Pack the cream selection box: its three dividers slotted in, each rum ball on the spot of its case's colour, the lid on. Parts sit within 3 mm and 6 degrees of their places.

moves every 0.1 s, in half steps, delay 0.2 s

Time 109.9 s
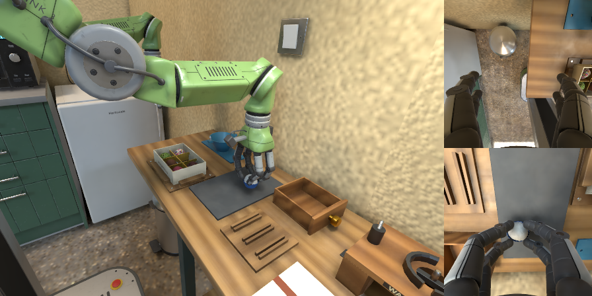C527 R520578376500600500444500583014t519487646i518517646m482517646r482483646e454507335 L437555467500600500556500417126t518574647i518426647m482426647r482574647e383496411

R420466548
R411484555502500498500
R409494557
R409498557502500498500
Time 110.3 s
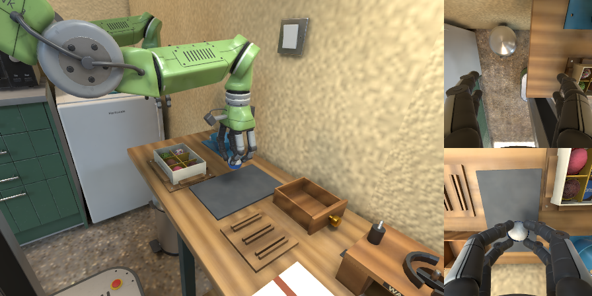C527 R505570385502600501444500583014t519487646i518517646m482517646r482483646e445506333 L436555467500600500556500417126t518574647i518426647m482426647r482574647e383496411

R409500557e470508499
R411502555504500500500
R411506553
R418508550502500500500
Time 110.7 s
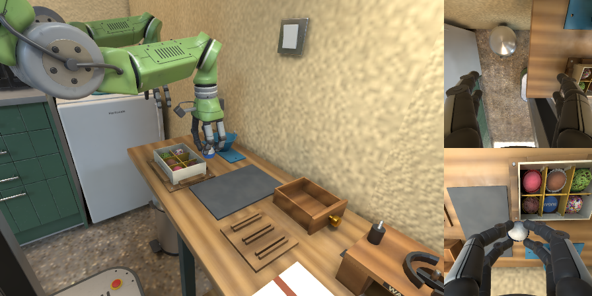C527 R486570397504600502444501583014t519487646i518517646m482517646r482483646e438508333 L437556467500600500556500417126t518574647i518426647m482426647r482574647e383497411

R430516543
R456528526
R483536510
R498536500
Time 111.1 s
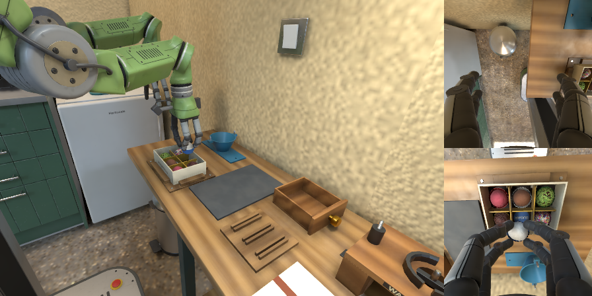C527 R472574406505600502444501583014t519487646i518517646m482517646r482483646e435508335 L436555467500600500556500417126t518574647i518426647m482426647r482574647e383497411

R500532498
R500524496
R498516496
R498506498t500501500i500497499m500497499r500503499
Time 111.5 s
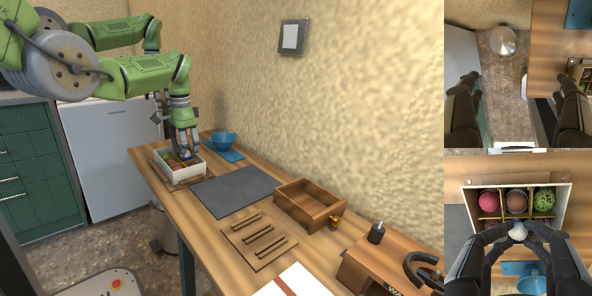C527 R472581406504600503444500583014t519487646i518517646m482517646r482483646e436510335 L437555467500600500556500417126t518574647i518426647m482426647r482574647e383497411

Rt500497501i500499500m500499500r500501500
R500500498t500495500i500502500m500502500r500498500
Rt500495500
Rr500498500
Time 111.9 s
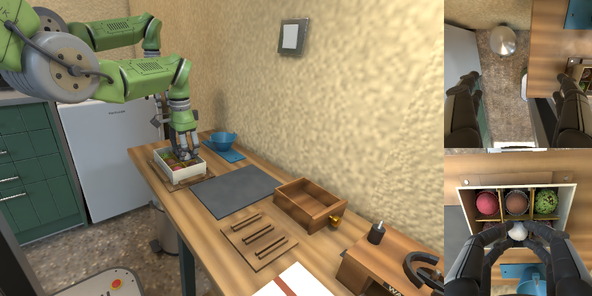C527 R472582406504600503444500583017t519484646i518517646m482517646r482483646e436510335 L436555467500600500556500417126t518574647i518426647m482426647r482574647e383497411

Rt500502500i500498500m500498500r500502500
Rt500504500i500496500m500496500r500504500
Ri500496500
Rt500504500i500496500m500496500r500504500
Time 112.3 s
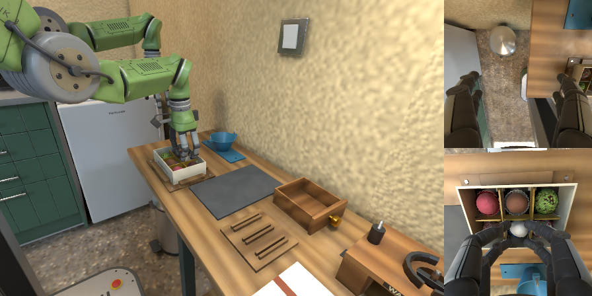C527 R472582406504600503444500583017t519484646i518517646m482517646r482483646e436510335 L437555467500600500556500417126t518574647i518426647m482426647r482574647e383497411

Ri500496499m500496499r500504499
Rt500501500i500499500m500499500r500501500
Rt500501499i500497499m500497499r500503499
Rt500502499i500496499m500496499r500504499
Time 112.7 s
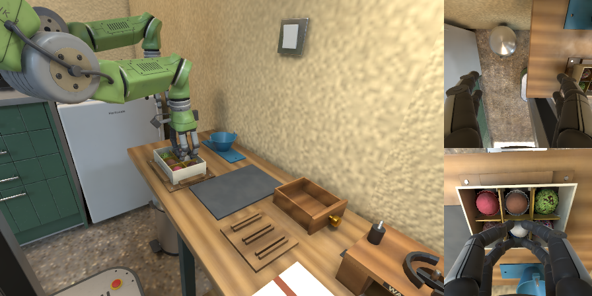C527 R472582406504600503444500583009t519487646i518513646m482513646r482487646e436510335 L436555467500600500556500417126t518574647i518426647m482426647r482574647e383497411

Rt500503501i500497501m500497501r500503501
Ri500497501m500498501r500502501
Rt500503501i500497501m500497501r500503501
Rt500505500i500495500m500495500r500504500
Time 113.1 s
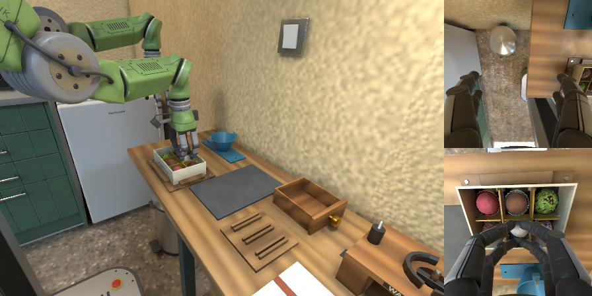C527 R472582406504600503444500583004t519490647i518510646m482510646r482490646e436510335 L436555467500600500556500417126t518574647i518426647m482426647r482574647e383497411

Rt500505500i500495500m500495500r500505500
Rt500502499i500497499m500497499r500503499
Rt499504498i500493497m500494497r500506497
R500498498t499505498m500493497r500507497
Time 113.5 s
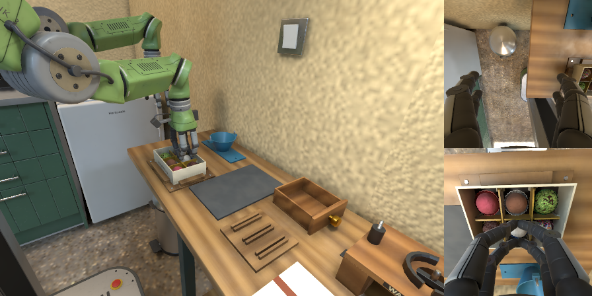C527 R472582406504600503444500583000t519493647i518507647m482507647r482493647e436510335 L436555467500600500556500417126t518574647i518426647m482426647r482574647e383497411

R500492498m500494498
R500488498r500506498
R498486498
R498490498t500504498
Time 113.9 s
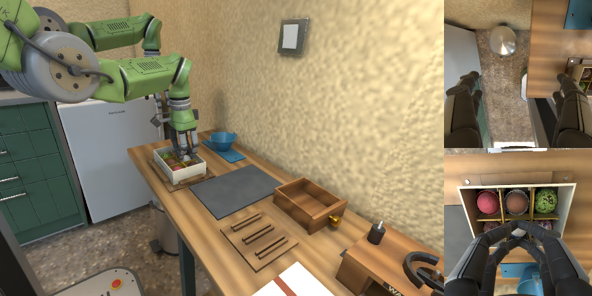C527 R472581406504600503444500583000t518494647i518506647m482506647r482494646e436510335 L437555467500600500556500417126t518574647i518426647m482426647r482574647e383497411

hold
hold
R505490491500500498500t500503499i500494498
R512482481496500496500i500495498m500495498r500505498
R525490464489500493500t500500499i500498499m500498499r500502499
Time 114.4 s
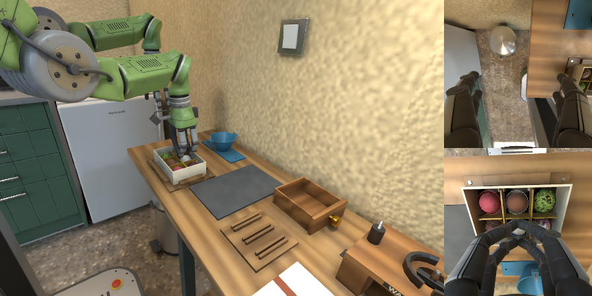C527 R472580406504600503444500583000t518494647i518506647m482506647r482494647e435509335 L436555467500600500556500417126t518574647i518426647m482426647r482574647e383497411

R531502451483500490500t500496499i500504499m500504499r500497499
R524510460485500489500t500493500i500507500m500507500r500493500
R514510477489500493500i500507500m500507500
R505514489
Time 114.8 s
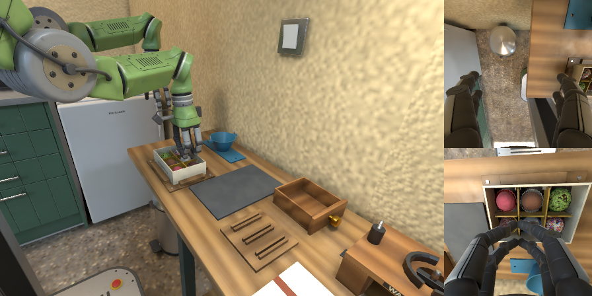C527 R478579398511599494444511582003t518490646i518509646m482509646r482491646e435509333 L436555467500600500556500417126t518574647i518426647m482426647r482574647e383497411

R502514496t500499500i500502500m500502500
R500512498t500501500i500499500m500499500r500501500
R500508498i500499500m500499500r500501500
hold
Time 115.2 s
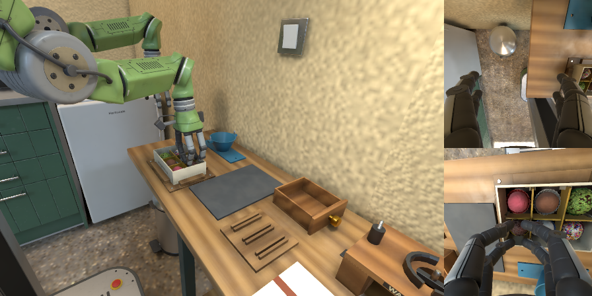C527 R479581396512599491445514582011t518487647i518513646m482513646r482487647e436510334 L437555467500600500556500417126t518574647i518426647m482426647r482574647e383497411

hold
Rt500503500i500498500m500498500r500503500
Rt500505500i500495500m500495500r500505500
Rt500505500r500505500
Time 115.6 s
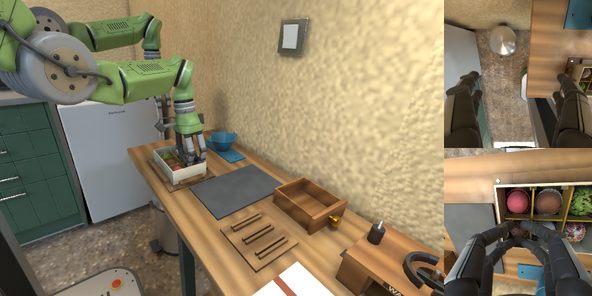C527 R479582396512599491445514582007t518489647i518512646m482512647r482489647e436510334 L436555467500600500556500417126t518574647i518426647m482426647r482574647e383497411

Rt500505500i500495500m500495500r500505500
Rt500504500i500495500m500495500r500505500
Rt500503498i500496498m500496498r500505498
Rt500505498i500493497m500494497r500507497
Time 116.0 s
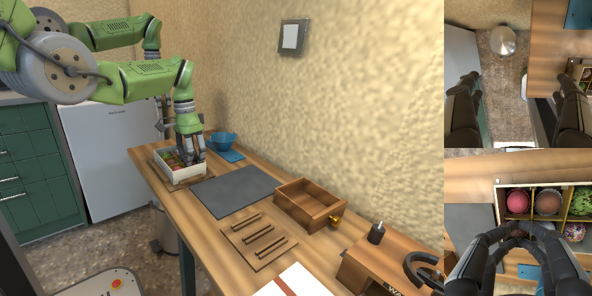C527 R479582396512599491445514582000t518494647i518508647m482508647r482493647e436510334 L436555467500600500556500417126t518574647i518426647m482426647r482574647e383497411

R498496498m500494497
R498490498
R500488498
R500488498
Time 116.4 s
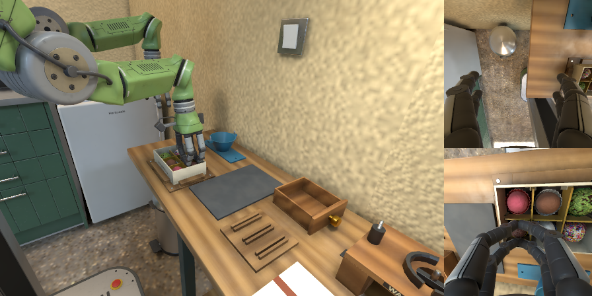C527 R478581396512599491445514582000t518495647i518507646m482507646r482494647e436510334 L437555467500600500556500417126t518574647i518426647m482426647r482574647e383497411

R500490498
hold
hold
hold
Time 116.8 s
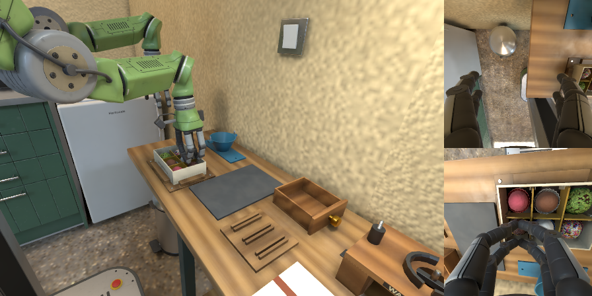C527 R479580396512599491445514582000t518495647i518507646m482506646r482494647e436509334 L436555467500600500556500417126t518574647i518426647m482426647r482574647e383497411

R500480498500504500500
R501458494502508500500i500494498
R512436479502514500500t500499499i500499499m500500499r500500499
R526428457502520500500t500489500i500509500m500509500r500490500
R542440434502526500500t500483500i500515500m500515500r500484500
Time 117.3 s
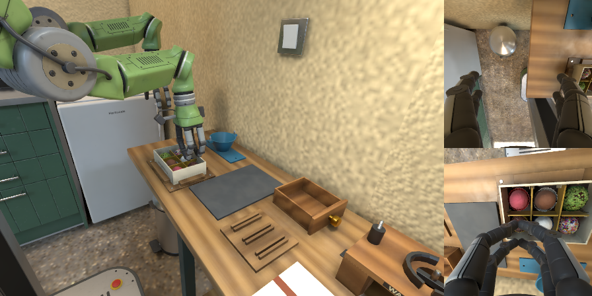C527 R479574396512599492448513584000t518495647i518507647m482507646r482494647e435507332 L437555467500600500556500417126t518574647i518426647m482426647r482574647e383497411

R552462417502530500500m500514500
R560482408502536502500m500510501
R561492406504540502500r500496500
R561498406504546500500
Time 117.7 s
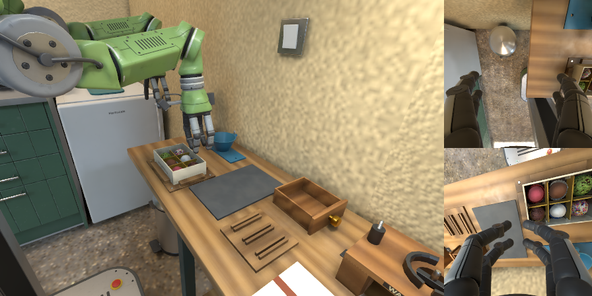C527 R488563382510599492465511593025t518479647i518520647m482520646r482480647e434505326 L436555467500600500556500417126t518574647i518426647m482426647r482574647e383497411

R561500406504552500500
R561500406504556500500
R561500404504560500500
R559500404504560500500
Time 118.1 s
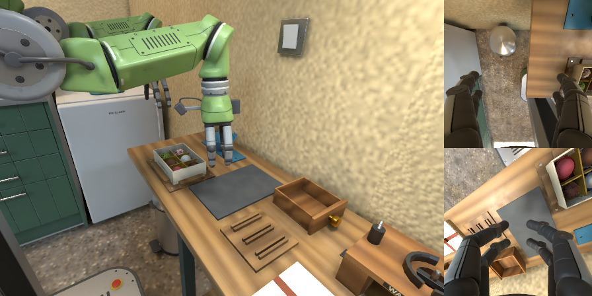C527 R501563362506600493499507600029t518477647i518522647m482523647r482478647e435504322 L437555467500600500556500417126t518574647i518426647m482426647r482574647e383497411

R557500402504560502500
R557498402504556500500
R555498400504554500500
R553500401504550500500
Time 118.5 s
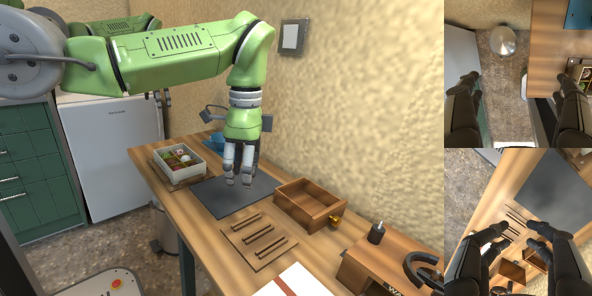C527 R514563342502600495541503591029t518477647i518522647m482523647r482478647e440503321 L437555467500600500556500417126t518574647i518426647m482426647r482574647e383497411

R551500399504544500500
R546500397502538500500
R540500396502532500500
R536506394500528500500
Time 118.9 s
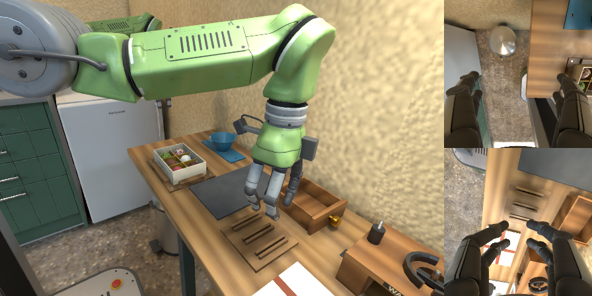C527 R526563319500600499571501570029t518477647i518522647m482523647r482478647e449502318 L437555467500600500556500417126t518574647i518426647m482426647r482574647e383497411

R534516396500524498500
R530536411500516498500
R522554432500508498500
R512554459
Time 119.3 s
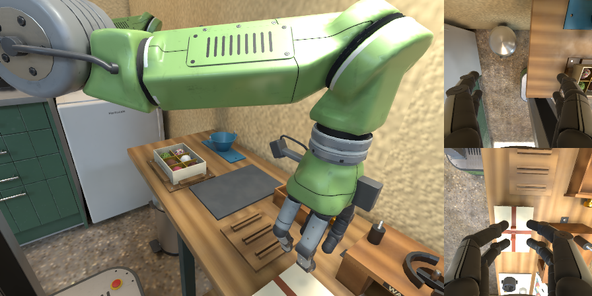C527 R533565300500600500582500558029t518477647i518522647m482523647r482478647e458501312 L437555467500600500556500417126t518574647i518426647m482426647r482574647e383497411

R504544482
R500524496
hold
hold
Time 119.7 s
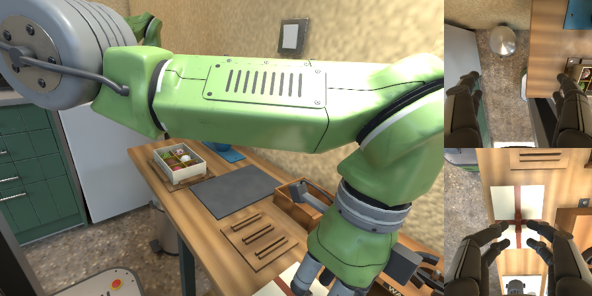C527 R535576292500600501583500556029t518477647i518522647m482523647r482478647e461503309 L437555467500600500556500417126t518574647i518426647m482426647r482574647e383497411

Re502512502
hold
hold
hold
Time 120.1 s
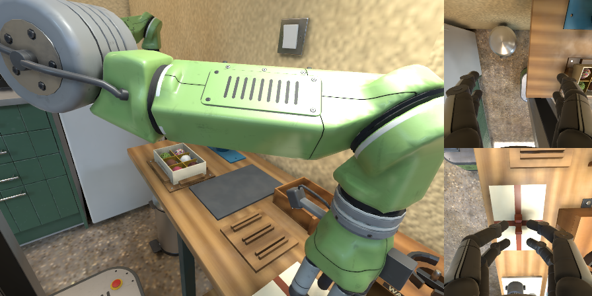C527 R535576292500600500583500556029t518477647i518522647m482523647r482478647e460504310 L437555467500600500556500417126t518574647i518426647m482426647r482574647e383497411

R500512500
R500526500
R498536502
R498534502
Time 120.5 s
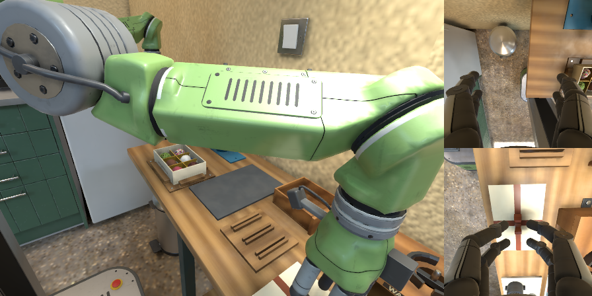C527 R536578292500600500583500556029t518477647i518522647m482523647r482478647e461504309 L437555467500600500556500417126t518574647i518426647m482426647r482574647e383497411

R498528500
R498520500
hold
hold
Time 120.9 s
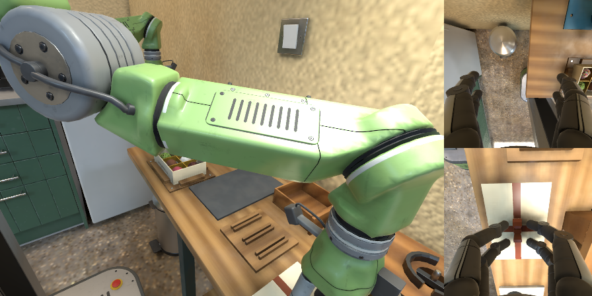C527 R536585292500600500583500556029t518477647i518522647m482523647r482478647e462505309 L437555467500600500556500417126t518574647i518426647m482426647r482574647e383497411

hold
Rt500503500i500497500m500497500r500503500
Rt500505500i500495500m500494500r500505500
Rt500505500i500495500
Rt500505500i500495500m500494500r500505500
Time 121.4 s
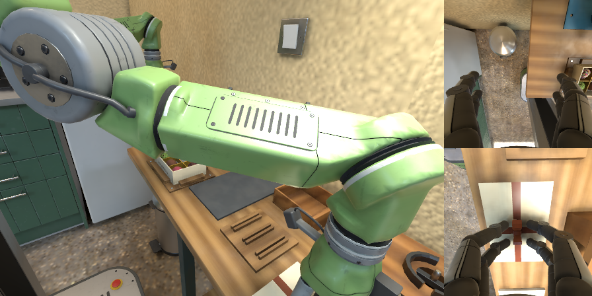C527 R536585292500600500583500556026t518479647i518521647m482522647r482479647e462506309 L437555467500600500556500417126t518574647i518426647m482426647r482574647e383497411

Rt500505500i500495500m500494500r500505500
Rt500505500i500495500m500494500r500505500
Rt500505500i500495500m500495500r500505500
Rt500503499i500496499m500496498r500503499
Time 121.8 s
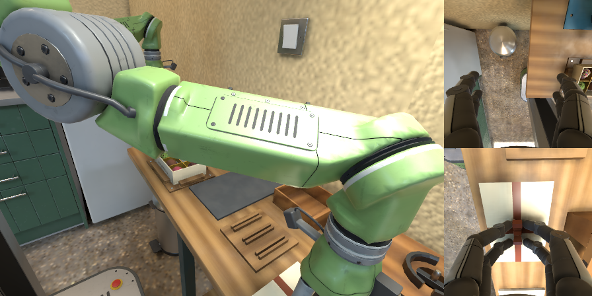C527 R536586292500600500583500556015t518485647i518515647m482515647r482484647e462506309 L437555467500600500556500417126t518574647i518426647m482426647r482574647e383497411

Rt500506497i500491496m500490495r500509496
Rt500510495i500485493m500484493r500514494
Rt500511495i500485493m500484493r500515493
hold
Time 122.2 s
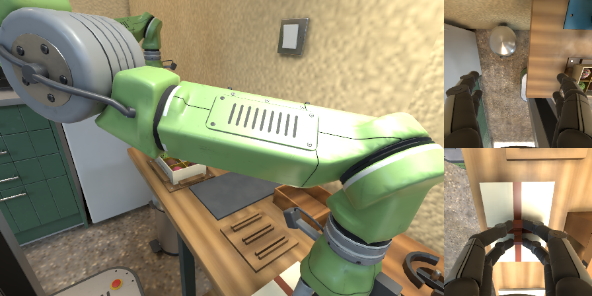C527 R536586292500600500583500556011t518486647i518514647m482513647r482486646e462506309 L437555467500600500556500417126t518574647i518426647m482426647r482574647e383497411

hold
Rr500514494
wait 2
R498478500
R498456500
R496428504e492490503
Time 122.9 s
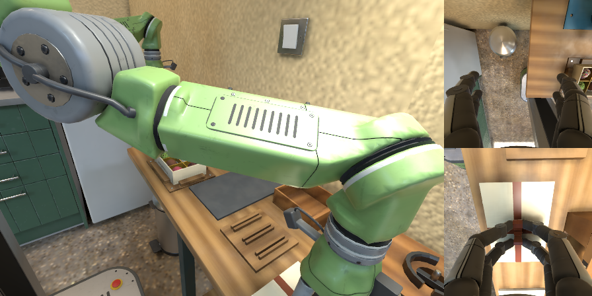C527 R536585292500600500583500556011t518487646i518513646m482513646r482486646e462505309 L437555467500600500556500417126t518574647i518426647m482426647r482574647e383497411

R493410513e491488507
R491402533e489486513
R487410553
R481436578500500502500
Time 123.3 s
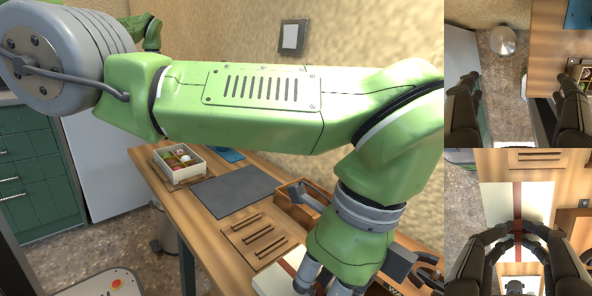C527 R535570294501600500583499556011t518487646i518513646m482513646r482486646e459503311 L437555467500600500556500417126t518574647i518426647m482426647r482574647e383496411

R477462597
R472482605
R464492606
R456498603
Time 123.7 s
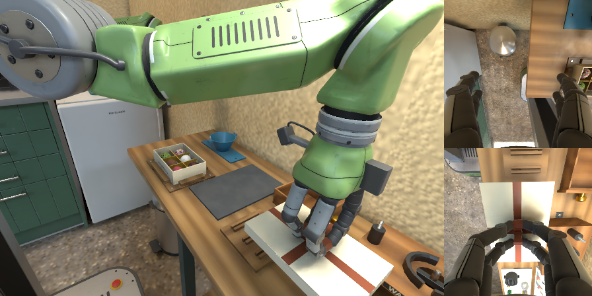C527 R531558314501600500583500556011t518487646i518513646m482513646r482486646e453501317 L437555467500600500556500417126t518574647i518426647m482426647r482574647e383496411

R447500599
R441500596
R439500594
R434500593
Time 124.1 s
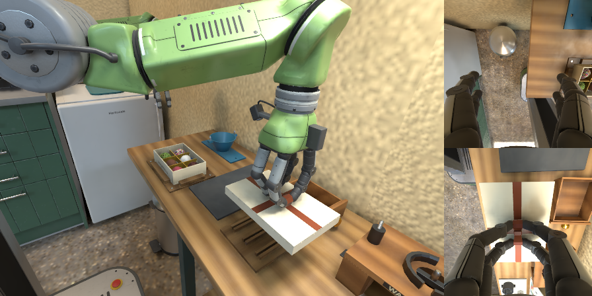C527 R522558333501600499583500556011t518487646i518513646m482513646r482486646e445501321 L437555467500600500556500417126t518574647i518426647m482426647r482574647e383496411

R432500591
R432500589
R430500589
R428500587
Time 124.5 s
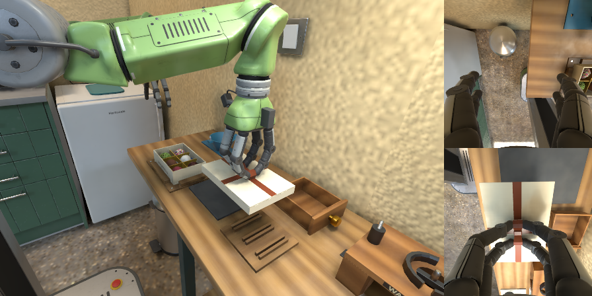C527 R507557354501600499583500556011t518487646i518513646m482513646r482486646e437500322 L437555467500600500556500417126t518574647i518426647m482426647r482574647e383496411

R426500585
R426500585
R426500585e495502511
R426502583
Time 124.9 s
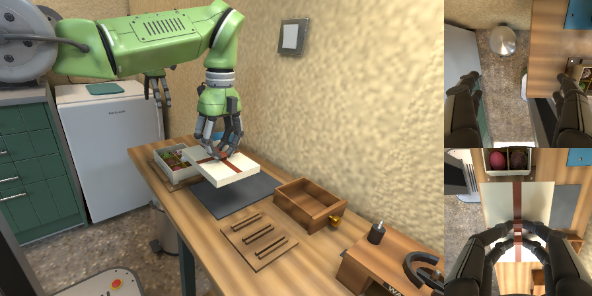C527 R494557370501600499583500556011t518487646i518513646m482513646r482486646e433499323 L437555467500600500556500417126t518574647i518426647m482426647r482574647e383496411

R426502585
R428506585
R429518581
R436538570
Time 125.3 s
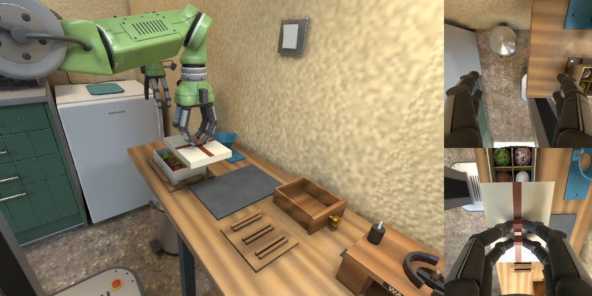C527 R479558388501600500583500556011t518487646i518513646m482513646r482486646e433498327 L437555467500600500556500417126t518574647i518426647m482426647r482574647e383496411

R449552557
R469554533
R487544515
R496524502
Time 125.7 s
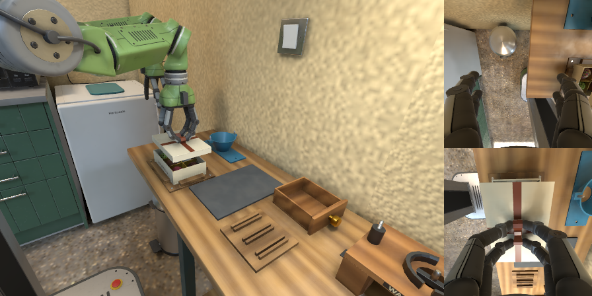C527 R467566402500600499583500556011t518487646i518513646m482513646r482486646e434500333 L436555467500600500556500417126t518574647i518426647m482426647r482574647e383496411

R498508498
hold
hold
hold
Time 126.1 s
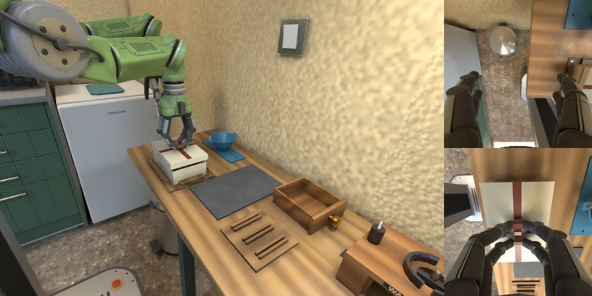C527 R467571403500600500583500556011t518487646i518513646m482513646r482486646e434502333 L437555467500600500556500417126t518574647i518426647m482426647r482574647e383496411

hold
hold
R502508498
R502516496502498500500
R500520496
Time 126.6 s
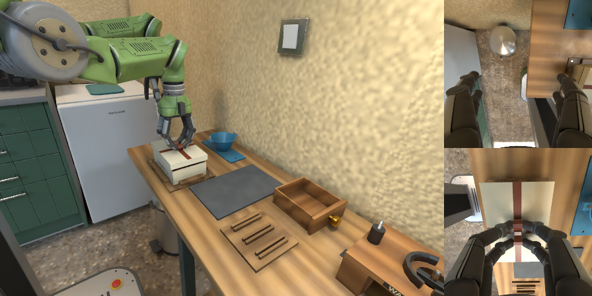C527 R467572403500600500583500556011t518487646i518513646m482513646r482486646e434502333 L436555467500600500556500417126t518574647i518426647m482426647r482574647e383496411

R500520498
R500518498
R500512498t500508497i500489496m500489496r500511496
R498506498t500503499i500496499m500496499r500504499
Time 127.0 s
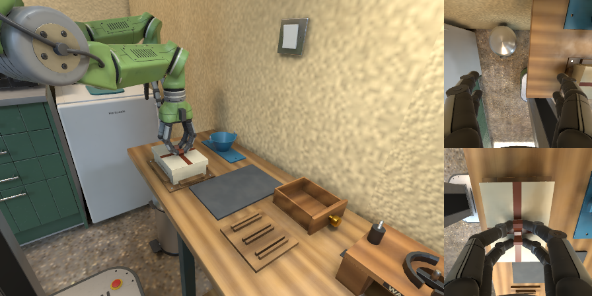C527 R467576403500600501582500557011t518487646i518513646m482513646r482486646e434503333 L436555467500600500556500417126t518574647i518426647m482426647r482574647e383496411

Rt500499500i500501500m500501500r500499500
Rt500499500i500501500m500501500r500499500
Rt500498500i500502500m500502500r500498500
Rt500498500i500502500m500502500r500498500
Rt500497500i500503500m500503500r500497500
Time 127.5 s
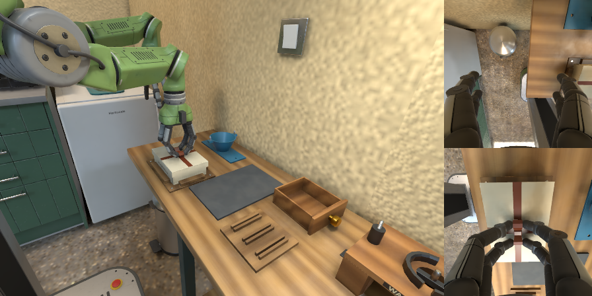C527 R467577403500600501582499557016t518484647i518516647m482515647r482484647e434503333 L436555467500600500556500417126t518574647i518426647m482426647r482574647e383496411

Rm500503500
hold
Rt500499500
hold
hold
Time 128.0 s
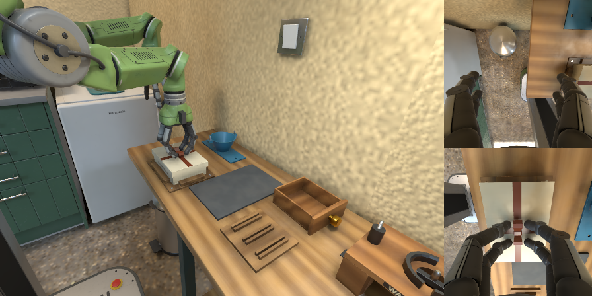C527 R467577403500600501582499557021t518481647i518518647m482519647r482481647e434503333 L436555467500600500556500417126t518574647i518426647m482426647r482574647e383496411

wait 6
R500500496
hold
hold
hold
R500478498
R500456496t500498500i500502500m500502500r500498500
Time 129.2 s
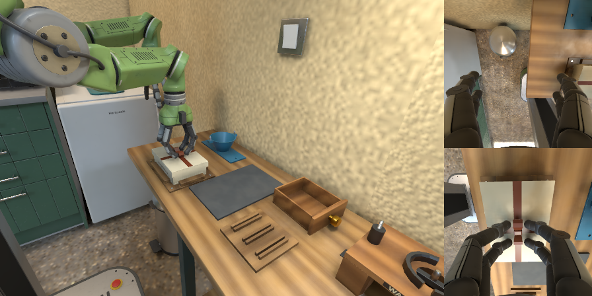C527 R467577402500600501582500557021t518481647i518518647m482519647r482481647e434503333 L436555467500600500556500417126t518574647i518426647m482426647r482574647e383496411

R503432488t500492500i500508500m500508500r500492500
R508416475t500487500i500513500m500513500r500487500
R519420450t500484500i500517500m500517500r500483500
R531438427498500500500t500483500i500518500m500518500r500482500e488486461
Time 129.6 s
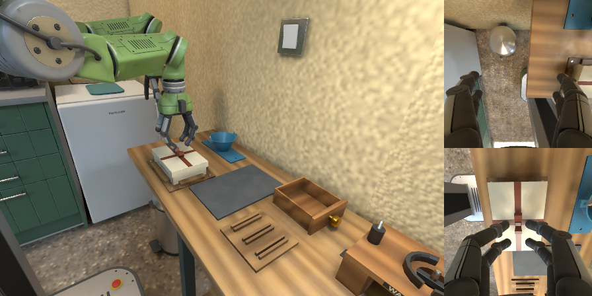C527 R468564400500600501582499557035t518474647i518525647m482525647r482475647e433500330 L437555467500600500556500417126t518574647i518426647m482426647r482574647e383496411

R539464408e482496456
R543484401e478500456
R541496402e476502460
R539498408
